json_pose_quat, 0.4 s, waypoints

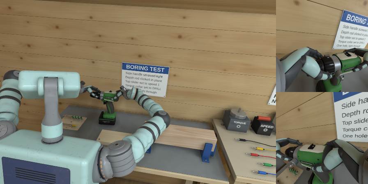R 684 -33 218, -9 84 -53, 99 11 0, 53, tips 13 8 104, 18 74 105, 4 74 105. L 673 72 226, 9 -80 -59, -99 -11 -1, 48, tips 13 -9 105, 18 -70 105, 3 -68 105. Base. Camera -346 -344 776, 89 12 -43, 16 -99 5
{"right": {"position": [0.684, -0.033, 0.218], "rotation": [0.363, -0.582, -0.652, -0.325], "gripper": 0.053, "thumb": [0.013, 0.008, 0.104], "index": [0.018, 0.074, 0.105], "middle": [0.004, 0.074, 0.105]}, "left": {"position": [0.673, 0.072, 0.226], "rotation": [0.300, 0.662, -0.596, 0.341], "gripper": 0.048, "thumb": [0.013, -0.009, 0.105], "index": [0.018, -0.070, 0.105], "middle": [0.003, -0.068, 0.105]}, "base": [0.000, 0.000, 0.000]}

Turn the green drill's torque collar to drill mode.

{"right": {"position": [0.685, -0.035, 0.215], "rotation": [0.363, -0.581, -0.652, -0.324], "gripper": 0.038, "thumb": [0.010, 0.044, 0.094], "index": [0.017, 0.048, 0.101], "middle": [0.004, 0.059, 0.102]}, "left": {"position": [0.676, 0.071, 0.224], "rotation": [0.436, 0.718, -0.504, 0.202], "gripper": 0.033, "thumb": [0.015, -0.043, 0.096], "index": [0.017, -0.047, 0.100], "middle": [0.004, -0.054, 0.102]}}
